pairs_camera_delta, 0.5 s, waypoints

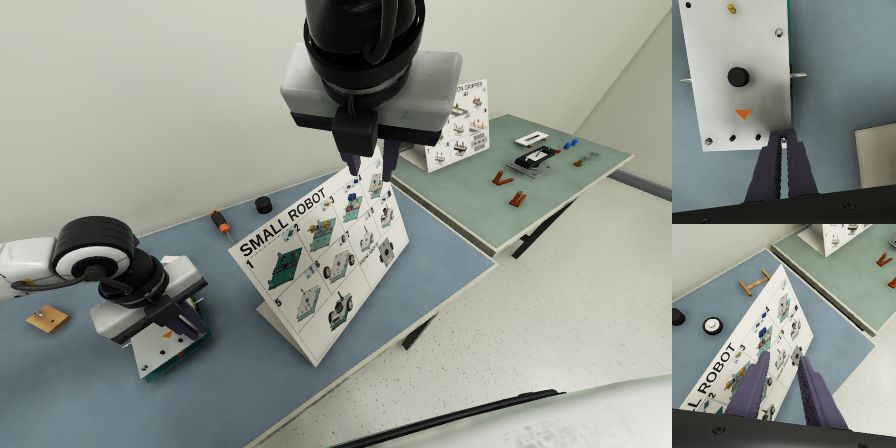R 51 -80 322, 18 18 97, 95 23 -22, 36. L -279 210 447, 0 70 72, 67 -53 52, 8. Base. Camera 1377, 0 -70 -72

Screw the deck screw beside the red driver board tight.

R: position x=+0 y=+0 z=+0 rotation rx=-0.3 ry=+0.5 rz=+0.3 | L: position x=+0 y=+1 z=+0 rotation rx=+0.0 ry=+37.9 rz=+38.9 grip=-8 | base forward=+0 left=+0 turn_left=+0.0
